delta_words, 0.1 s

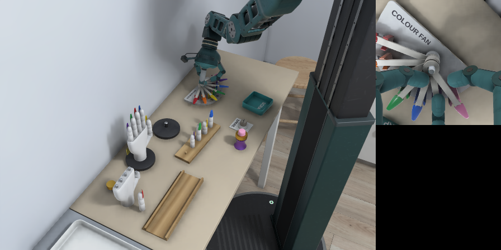R 73 953 1251, -1 100 3, 36 -3 93, 28, tips 0 -22 137, 19 11 137, -19 11 137. Base. Camera 997, 0 69 72, 100 0 0

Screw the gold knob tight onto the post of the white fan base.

R up 4 tipaway 0 open 1t500500500i501500500m500500500 B500500500
